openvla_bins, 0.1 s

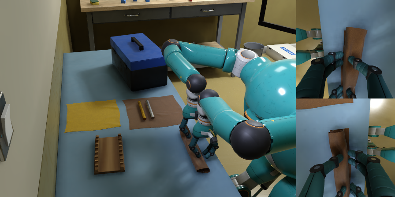R 178 146 1240, 1 86 51, 98 -10 16, 10, tips 0 -14 146, 12 13 147, -12 13 147. L 203 206 1142, 0 86 51, -98 10 -16, 11, tips 0 15 146, 12 -13 147, -12 -13 146. Base. Camera 788, 0 -86 -51

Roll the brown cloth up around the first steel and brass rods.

128 126 128 128 128 128 44 128 123 128 128 132 128 128 132 128 128 127 127 128 128 128 46 128 133 128 128 123 128 128 123 128 128 128 128
